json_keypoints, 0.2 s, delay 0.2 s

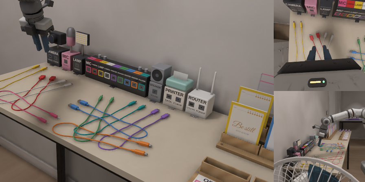R 624 65 154, 29 -4 -96, -11 -99 1, 25. Camera -368 -555 508, 89 21 -41, 27 -96 8
{"arm": {"points": [589.7, 69.3, 268.7, 626.7, 86.7, 153.7, 621.8, 42.4, 154.0]}}

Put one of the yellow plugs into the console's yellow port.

{"arm": {"points": [659.8, 126.7, 210.2, 713.5, 140.4, 101.5, 706.4, 96.4, 101.6]}}
